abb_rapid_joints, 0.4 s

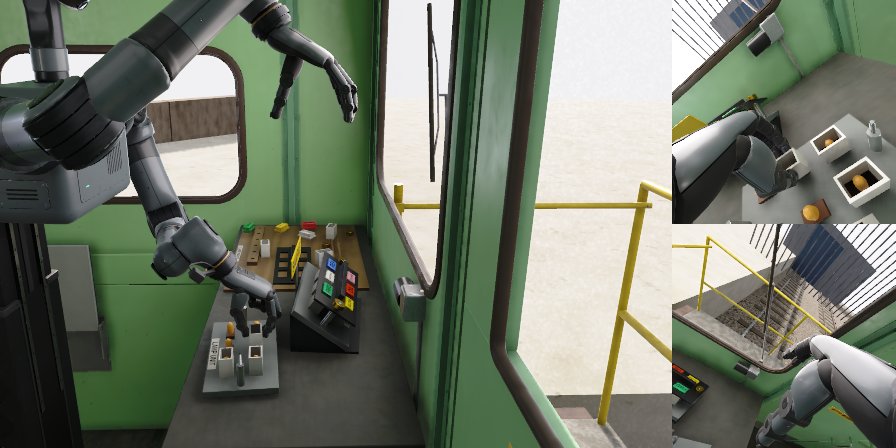R joints 80 65 -35 95 -108 100 -139, 562 -152 519, 0 0 -100, 100 0 0, 96, tips 17 -13 122, 29 106 123, 6 107 125, -18 107 121. L joints 16 9 -64 102 -19 -92 79, 437 -61 68, 2 -2 -100, -98 -19 -2, 21, tips 18 -26 123, 25 -64 125, 6 -64 124, -14 -43 57. Torso joints 776. Base. Camera 655 -1095 639, -5 95 -31, 100 6 1
T_ROB_R: MoveAbsJ [80.1,64.7,-34.6,94.9,-107.8,99.6,-139.2], vmax, fine, tool0;
T_ROB_R: g_MoveTo 96.0;
T_ROB_R: Set_thumb [16.8,-12.7,121.9];
T_ROB_R: Set_index [29.1,106.0,123.5];
T_ROB_R: Set_middle [5.6,107.0,124.6];
T_ROB_R: Set_ring [-18.0,106.8,121.1];
T_ROB_L: MoveAbsJ [15.9,9.0,-64.3,102.2,-19.3,-91.8,78.7], vmax, fine, tool0;
T_ROB_L: g_MoveTo 20.8;
T_ROB_L: Set_thumb [17.7,-26.4,123.4];
T_ROB_L: Set_index [25.0,-63.8,124.7];
T_ROB_L: Set_middle [5.6,-63.8,124.5];
T_ROB_L: Set_ring [-13.6,-43.0,56.6];
Set_torso [776.3];
Set_base [0.0,0.0,0.0];

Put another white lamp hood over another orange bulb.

T_ROB_L: MoveAbsJ [15.6,9.1,-64.6,101.5,-19.6,-91.0,79.1], vmax, fine, tool0;
T_ROB_L: g_MoveTo 6.0;
T_ROB_L: Set_thumb [19.7,-42.7,119.2];
T_ROB_L: Set_index [24.1,-55.2,122.6];
T_ROB_L: Set_middle [5.6,-57.1,121.9];
T_ROB_L: Set_ring [-13.5,-43.1,56.7];
